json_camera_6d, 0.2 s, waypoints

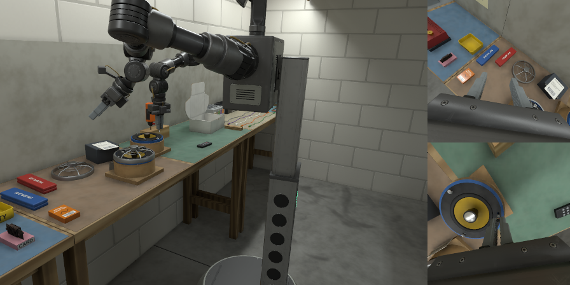R -281 -82 1618, -3 96 29, 74 -18 65, 8. L -406 -99 1073, -73 67 17, -4 -29 96, 50. Base. Camera 531, 3 -96 -29
{"right": {"position": [-0.281, -0.082, 1.618], "rotation": [-0.673, -0.234, 0.701, 0.739, -0.178, 0.650], "gripper": 0.008}, "left": {"position": [-0.406, -0.099, 1.073], "rotation": [-0.686, -0.687, -0.237, -0.040, -0.291, 0.956], "gripper": 0.050}, "base": [0.000, 0.000, 0.000]}

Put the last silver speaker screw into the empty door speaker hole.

{"right": {"position": [-0.282, -0.076, 1.620], "rotation": [-0.674, -0.234, 0.701, 0.739, -0.178, 0.650], "gripper": 0.000}, "left": {"position": [-0.406, -0.099, 1.073], "rotation": [-0.686, -0.687, -0.237, -0.040, -0.290, 0.956], "gripper": 0.050}, "base": [0.000, 0.000, 0.000]}
